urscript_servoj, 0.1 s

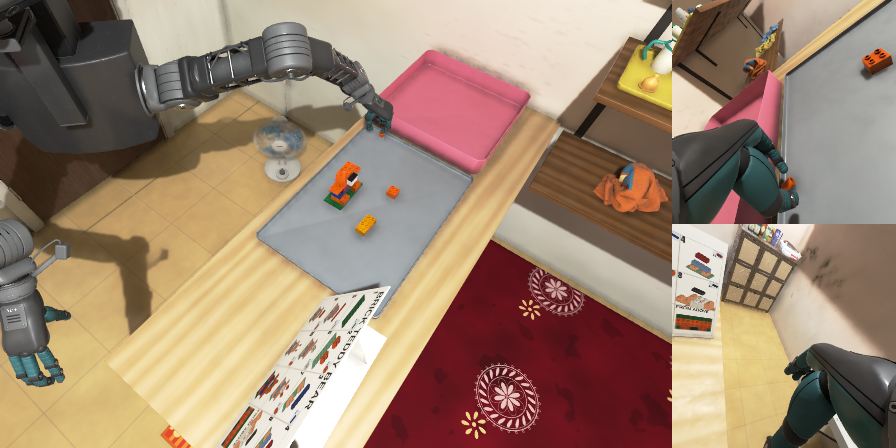R joints 97 15 -83 80 -119 84 -116, 637 10 1011, 0 0 -100, 100 0 0, 96, tips 15 -12 123, 21 106 124, 4 106 125, -13 107 122. L joints 142 49 89 99 -71 -38 -113, -4 823 836, -17 5 -98, -39 -92 2, 14, tips 15 -26 124, 15 -67 126, 7 -44 74, -10 -40 66. Torso joints 229. Base. Camera 950 424 1781, -53 16 -83, 21 98 5
servoj([1.6848, 0.2702, -1.4444, 1.3919, -2.0717, 1.4591, -2.0239]) # right
rq_move(0) # right
set_thumb([0.015, -0.012, 0.123]) # right
set_index([0.021, 0.106, 0.124]) # right
set_middle([0.004, 0.106, 0.125]) # right
set_ring([-0.013, 0.107, 0.122]) # right
servoj([2.4844, 0.8565, 1.5462, 1.7360, -1.2348, -0.6694, -1.9656]) # left
rq_move(218) # left
set_thumb([0.015, -0.026, 0.124]) # left
set_index([0.015, -0.067, 0.126]) # left
set_middle([0.007, -0.044, 0.074]) # left
set_ring([-0.010, -0.040, 0.066]) # left
set_torso([0.229])
set_base([0.000, 0.000, 0.0000])

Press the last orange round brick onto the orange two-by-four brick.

servoj([2.3917, 0.8029, 1.6652, 1.7489, -1.1169, -0.4347, -1.9598]) # left
rq_move(214) # left
set_index([0.015, -0.068, 0.126]) # left
set_ring([-0.010, -0.041, 0.066]) # left
